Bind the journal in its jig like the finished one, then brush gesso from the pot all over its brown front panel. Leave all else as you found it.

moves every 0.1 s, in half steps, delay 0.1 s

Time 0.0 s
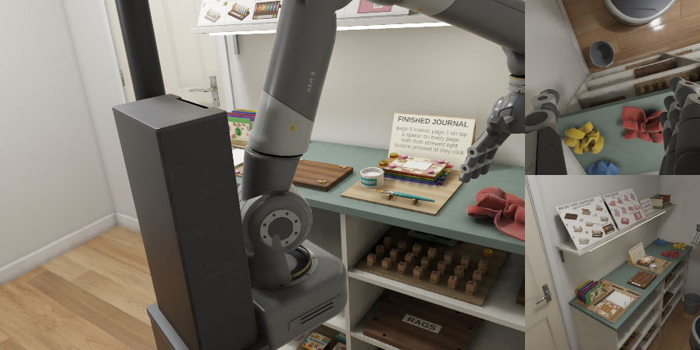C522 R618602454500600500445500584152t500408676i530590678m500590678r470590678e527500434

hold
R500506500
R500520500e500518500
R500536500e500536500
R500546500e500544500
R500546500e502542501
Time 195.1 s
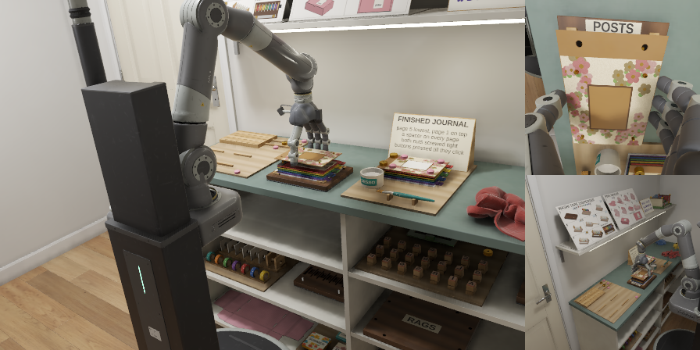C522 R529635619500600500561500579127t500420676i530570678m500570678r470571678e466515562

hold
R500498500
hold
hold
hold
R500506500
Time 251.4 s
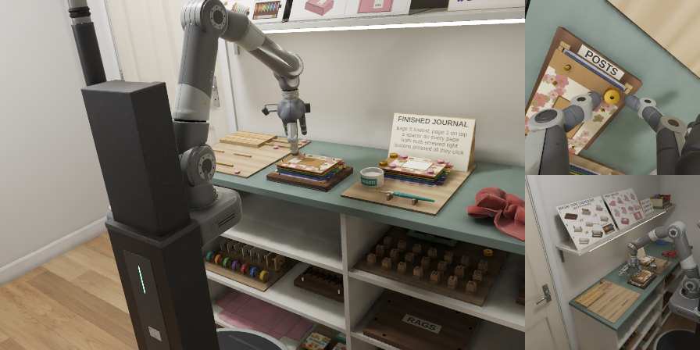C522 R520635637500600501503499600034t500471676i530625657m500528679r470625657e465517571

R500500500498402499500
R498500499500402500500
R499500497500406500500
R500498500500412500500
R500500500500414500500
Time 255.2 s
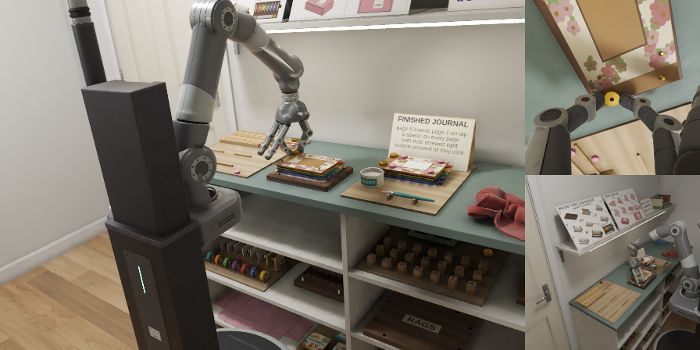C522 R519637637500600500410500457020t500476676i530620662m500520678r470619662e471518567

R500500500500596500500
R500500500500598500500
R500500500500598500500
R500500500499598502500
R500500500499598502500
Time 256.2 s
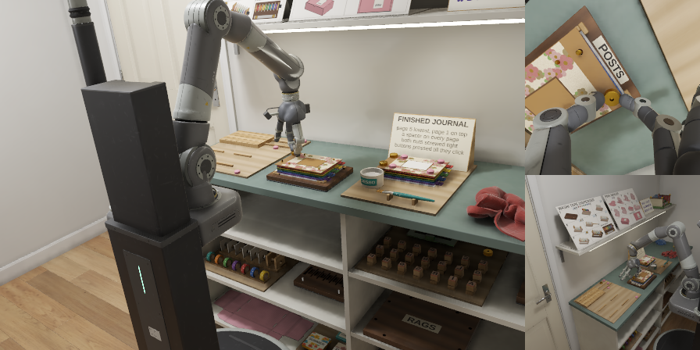C522 R520637637500600500482500598020t500476676i530619662m500520678r470619662e466518571

R500500500500598500500
R499500502500598500500
R499500502500598500500
R500500500501598498500
R500498500501600498500
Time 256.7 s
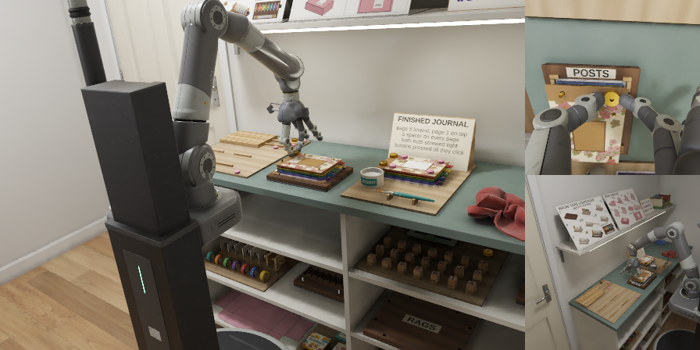C522 R520637637500600500570501572020t500476676i530619662m500520678r470619662e464518573

R500498500500602500500
R500500500500602500500
R500500500500602500500
R500500500502602501500
R500500500501602498500
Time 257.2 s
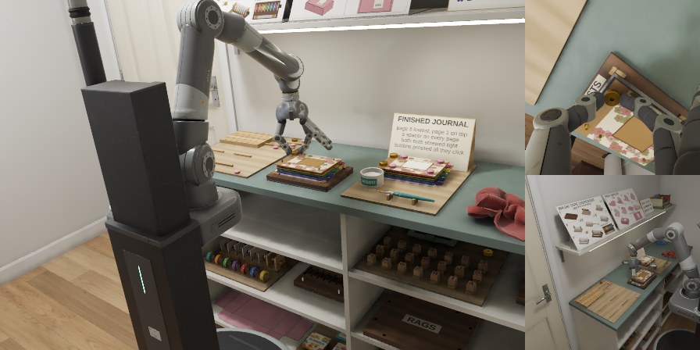C522 R520637637500600500598500481020t500477676i530619662m500520678r470619662e461518576

R500498500501602498500
R500500500500602500500e481504517
R500500500500602500500
R500500500500602500500
R500500500500602500500
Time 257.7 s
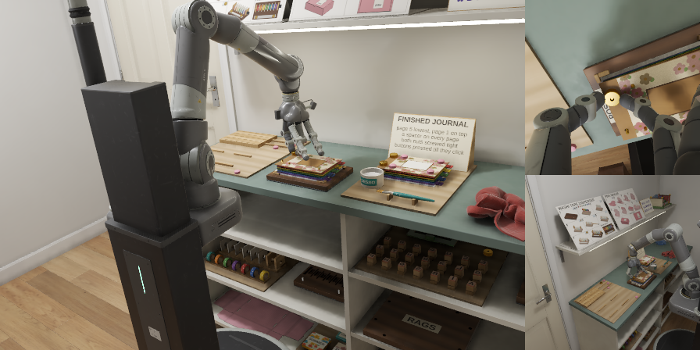C522 R520637637500600500538500407020t500477676i530619662m500520678r470619662e456519579

R498500499500602500500
R498500499500602500500
R498500499500602500500
R500500500500604500500
R500500500500602500500
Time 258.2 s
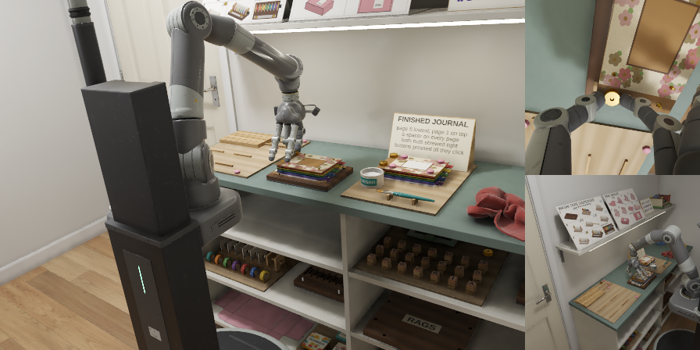C522 R519637637500600500443500418020t500477676i530619662m500520678r470619662e451520583

R500500500500566500500
hold
hold
hold
Rt500503499m500495498
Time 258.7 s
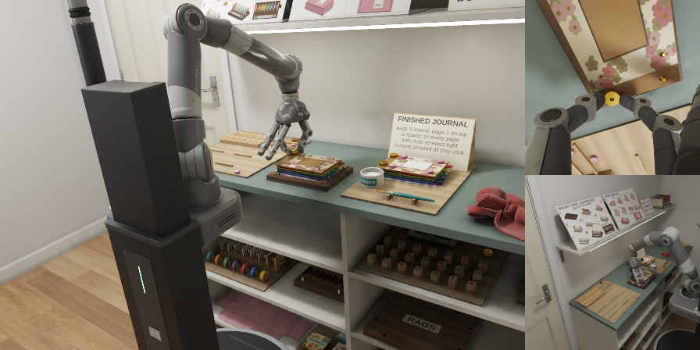C522 R519637637500600500411500455020t500477676i530619662m500520678r470619662e448521586

Rt500501500i500501500m500499500r500501500
Rt500499500i500501500m500501500r500501500
Rt500497500m500502500
Rt500496500m500504500
Rt500493500m500507500r500501500
Rt500493500i500502498m500507500r500503498
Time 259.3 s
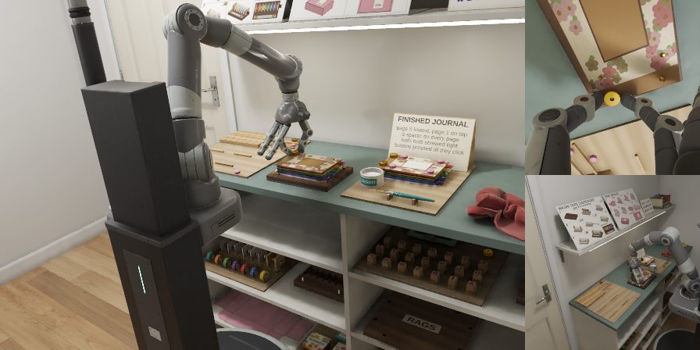C522 R519637637500600500411500454026t500474676i530620661m500523678r470620661e448521586

Ri500504497m500505500r500504496
Ri500504496
Ri500504496r500503497
R499494502r500503497
R499482504e487504506
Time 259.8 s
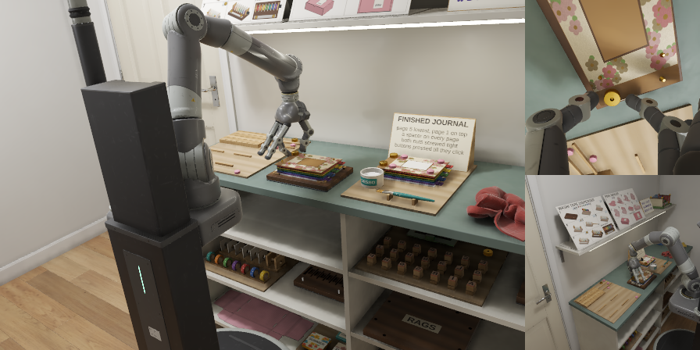C522 R519637637500600500411500454039t500467676i530623658m500530678r470620661e448521586

R498478506500502500500e482504509
Rr500503497
R500498500r500503497
Rr500503497
Rr500503497
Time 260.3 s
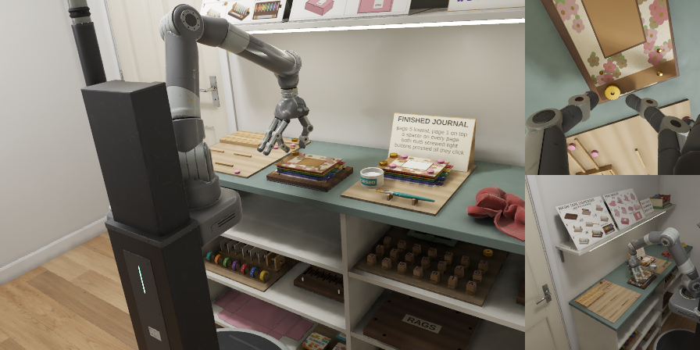C522 R519634638500600500411500455040t500467676i530624657m500530678r470618663e446522587

Rt500498501m500503501r500506495
Rt500485505m500516504
Rt500463506m500537505r500506495
Rt500449501m500546501r500505496
Rt500455495m500543495r500504496
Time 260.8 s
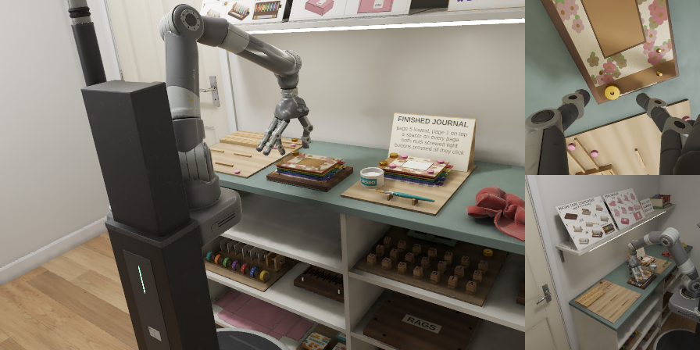C522 R519634638500600500411500455088t500445682i530624657m500556684r470621660e446522587

hold
Rt500485494
Rt500493497
Rt500497499
R500500500497480503500t500506500m500492500
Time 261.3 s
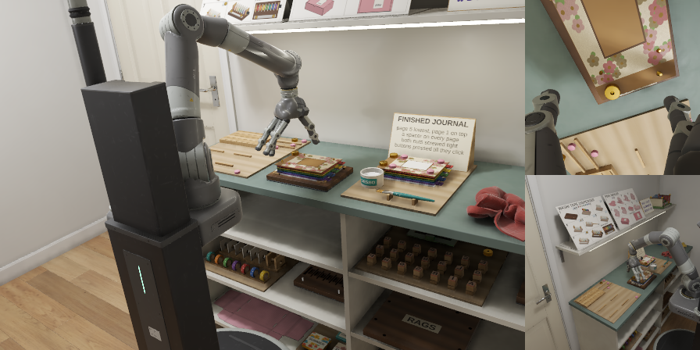C522 R519634638500600500411500455152t500408676i530624657m500590678r470625657e446522587

R502500501494440506500t500512500m500488500
R502500501493410508500t500511500m500488500
R500500500495398507500t500509499m500489499
R499500502499392502500t500507500m500489500
R499500502500388500500t500507500m500488500
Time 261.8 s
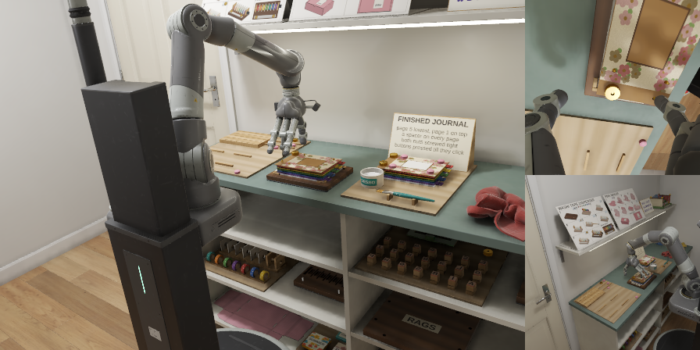C522 R519634638497600494462494408128t500422676i530624657m500573678r470625657e451522587

R498498499500388500500t500507499m500488500
R500498500500388500500t500507499m500488500
R500500500500390500500t500508499m500488500
R499500497500394500500t500508500m500488500
R499500497500396500500t500509500m500488497
